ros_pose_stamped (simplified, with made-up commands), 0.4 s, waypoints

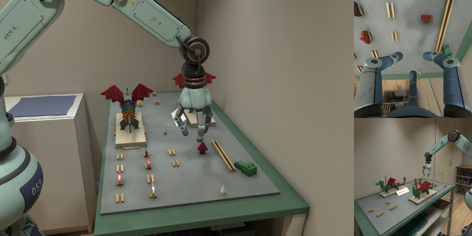R 576 27 138, 7 0 -100, 90 -42 6, 51, tips 0 -33 147, 29 17 147, -29 17 147. Base. Camera 425 -735 514, 11 91 -39, 99 -11 1
pose: {position: {x: 0.5759, y: 0.0266, z: 0.1381}, orientation: {x: 0.843, y: 0.537, z: 0.029, w: 0.017}}
gripper: {position: 0.0508}
thumb: {thumb_x: 0.0000, thumb_y: -0.0334, thumb_z: 0.1469}
index: {index_x: 0.0288, index_y: 0.0169, index_z: 0.1465}
middle: {middle_x: -0.0290, middle_y: 0.0169, middle_z: 0.1468}
base: {forward: 0.0000, left: 0.0000, turn_left: 0.000}

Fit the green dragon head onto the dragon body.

pose: {position: {x: 0.7195, y: -0.0125, z: 0.0749}, orientation: {x: 0.746, y: 0.660, z: 0.072, w: 0.058}}
gripper: {position: 0.0506}
thumb: {thumb_x: 0.0000, thumb_y: -0.0335, thumb_z: 0.1469}
index: {index_x: 0.0288, index_y: 0.0172, index_z: 0.1464}
middle: {middle_x: -0.0289, middle_y: 0.0172, middle_z: 0.1467}
base: {forward: -0.0001, left: 0.0000, turn_left: 0.000}
